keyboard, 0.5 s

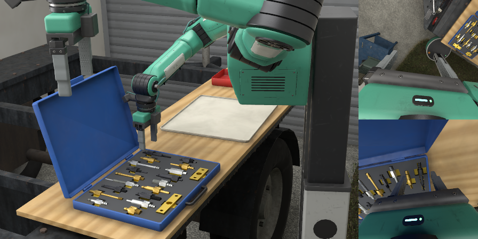R -134 754 1706, -1 100 1, 47 0 88, 67. L -192 277 916, 0 100 0, 15 0 99, 110. Base. Camera 827, -1 37 93, 100 4 0

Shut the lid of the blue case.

R> a41 r99 s38 i4 j7 z25
